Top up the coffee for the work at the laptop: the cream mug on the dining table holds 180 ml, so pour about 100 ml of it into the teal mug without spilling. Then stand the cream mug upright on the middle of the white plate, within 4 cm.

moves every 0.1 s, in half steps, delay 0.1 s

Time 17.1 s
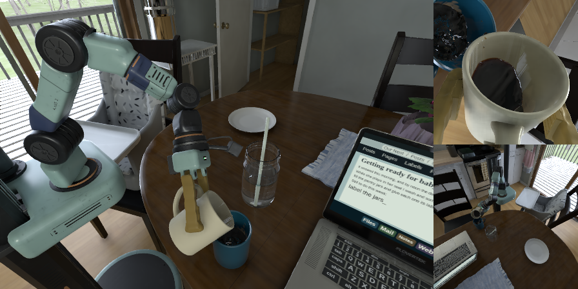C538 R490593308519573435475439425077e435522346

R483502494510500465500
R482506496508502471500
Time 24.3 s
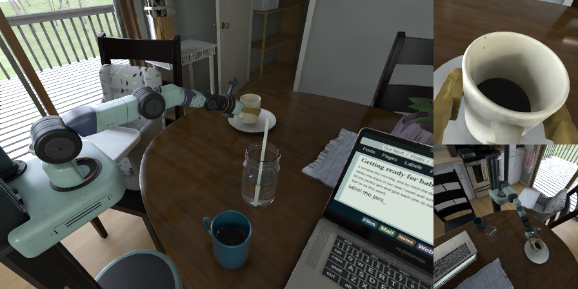C538 R529612447569544558564500424077e452572382

R502516501501500498500
R500508500
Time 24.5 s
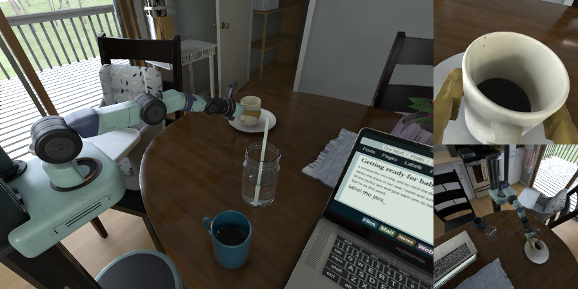C538 R530614448569544558565500424077e451575382

hold
hold
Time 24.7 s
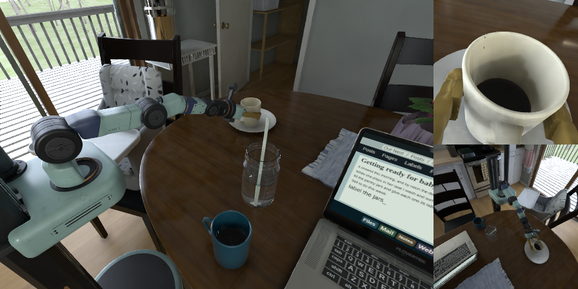C538 R530615448569543558565500424077e451576381

R500500500501500498523
hold
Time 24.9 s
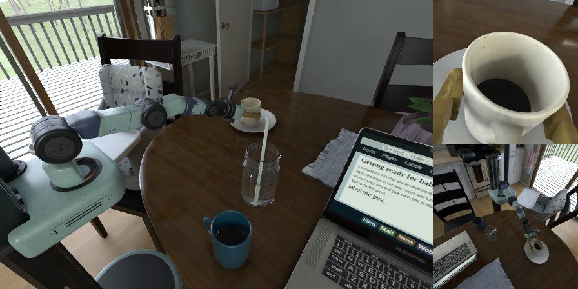C538 R530615448569543558565500424077e451577381

hold
hold
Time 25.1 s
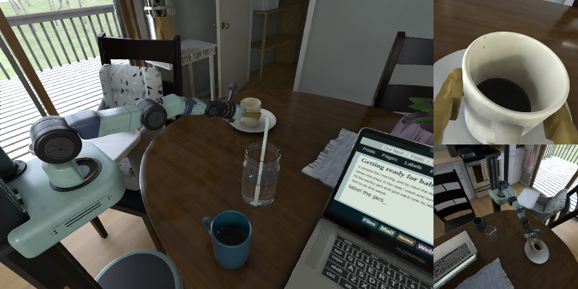C538 R530615448569543558565500424085e451577381

hold
hold
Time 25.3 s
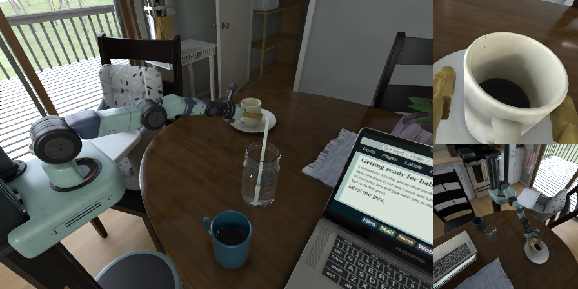C538 R530615448569543558565500424100e451577381

R499500497
R492496493
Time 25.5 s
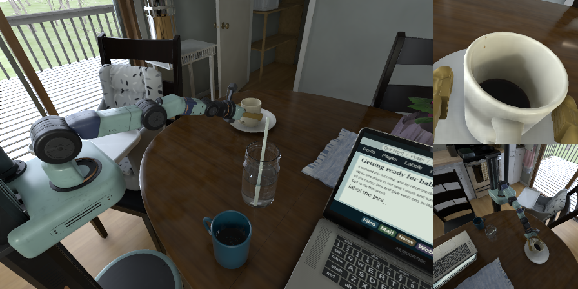C538 R530615448569543558565500424100e451576382

R483490488
R472482477
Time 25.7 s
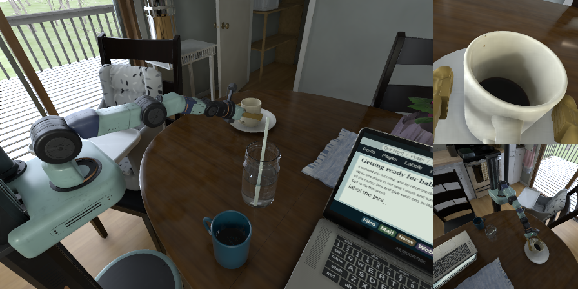C538 R528614446569543558565500424100e451569382

R465476468
R455468460
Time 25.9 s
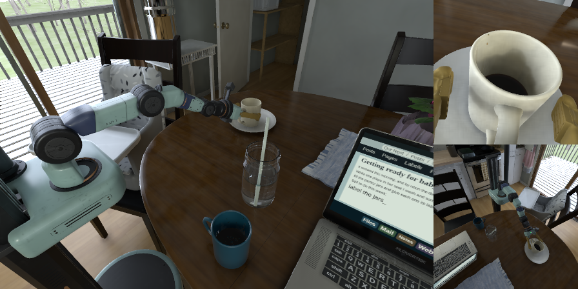C538 R525612444569542558565500424100e451559381

R445460453
R440454449
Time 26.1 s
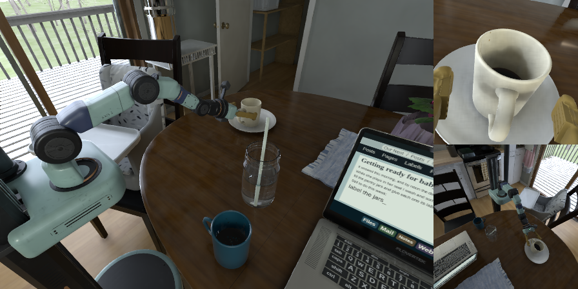C538 R520608439569542559565500424100e448549379

R442448449
R450450457
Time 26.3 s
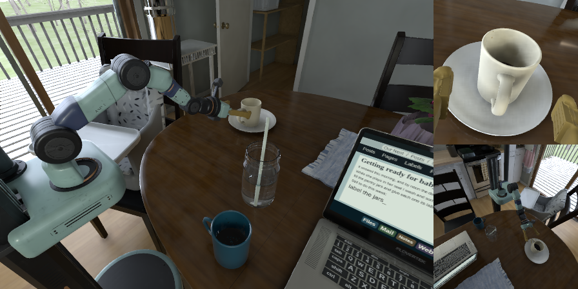C538 R513603434569542559565500424100e444539375

R465462468
R479478482
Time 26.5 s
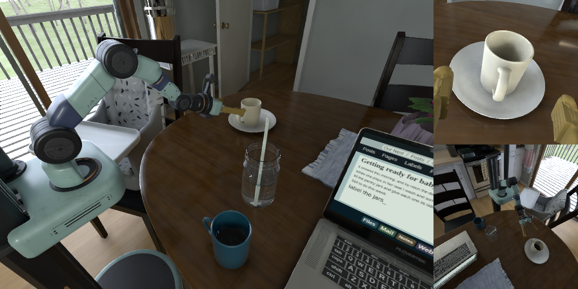C538 R507597429569542559565500424100e441534373

R492490493
hold
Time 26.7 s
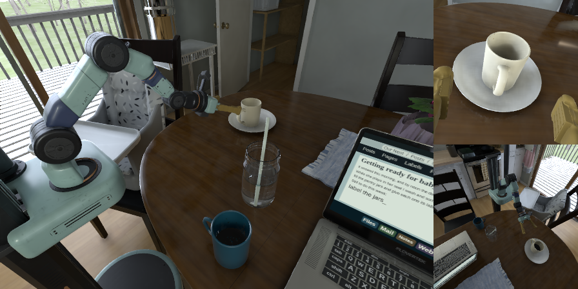C538 R506596428569543558565500424100e440532372

hold
hold
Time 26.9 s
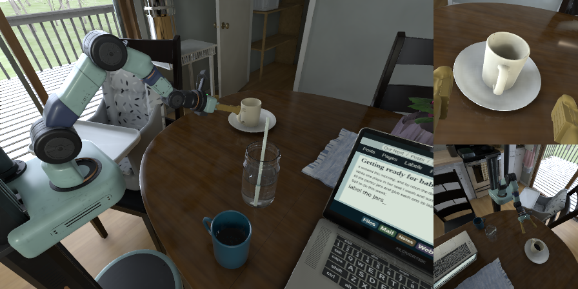C538 R506596428569543558565500424100e440532372

hold
R502500501
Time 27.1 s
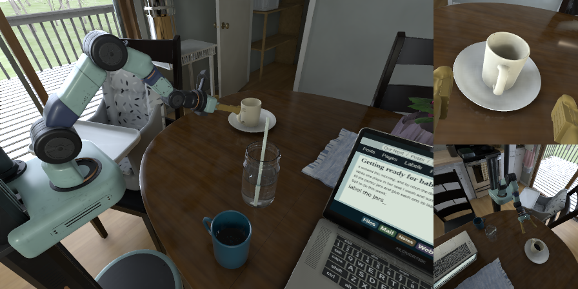C538 R506596428569543558565500424100e440532372

hold
hold
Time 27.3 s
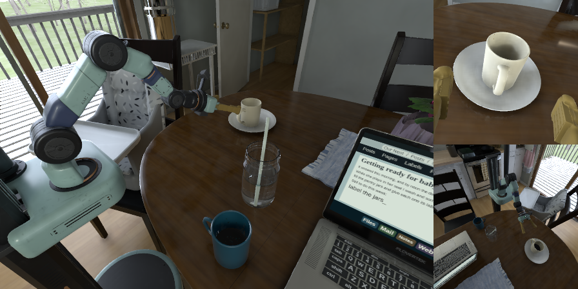C538 R507596428569543558565500424100e440532372

hold
hold
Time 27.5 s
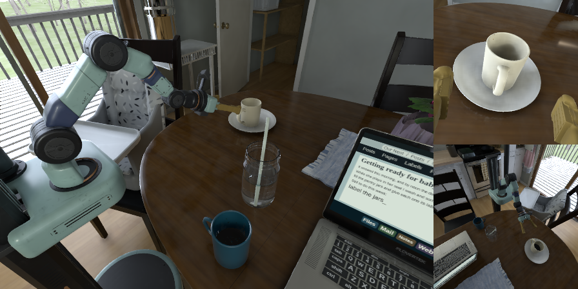C538 R507596428569543558565500424100e440532372

hold
hold
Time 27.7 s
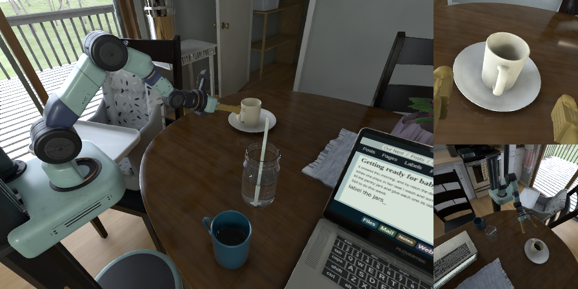C538 R507596428569543558565500424100e440532372

hold
hold
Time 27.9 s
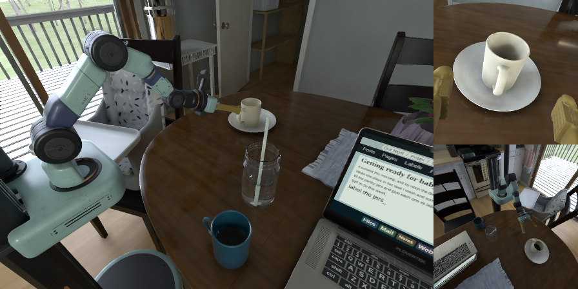C538 R507596428569543558565500424100e440532372

hold
hold
